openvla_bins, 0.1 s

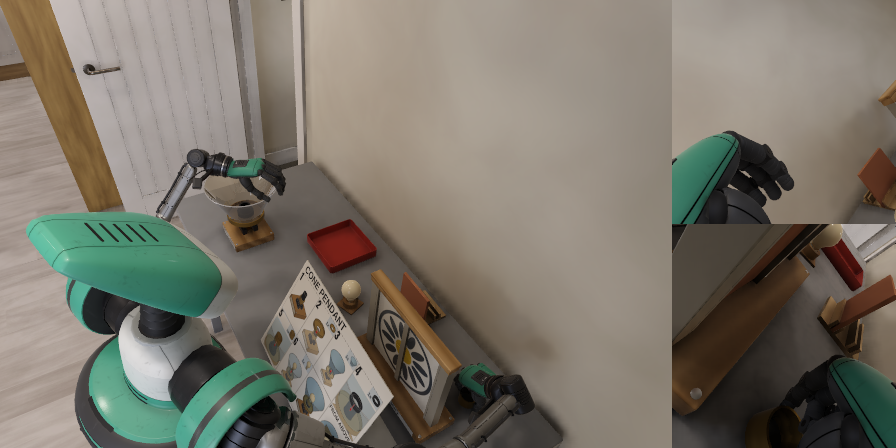R 339 440 1199, 12 67 74, -56 -57 61, 26, tips 15 18 125, 15 75 126, 6 44 75, -10 40 66, -21 39 60. L -174 -83 1297, 61 65 45, -78 39 49, 35, tips 15 -22 124, 21 -72 125, 4 -72 125, -12 -72 121, -28 -75 109. Base. Camera 1141, 2 -75 -66

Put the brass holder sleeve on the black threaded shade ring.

128 128 128 128 128 128 30 129 133 128 129 123 127 128 128 126 128 128 126 128 128 126 128 128 128 128 128 128 92 128 128 128 128 128 128 128 128 128 128 128 128 128 128 128 128 128 128
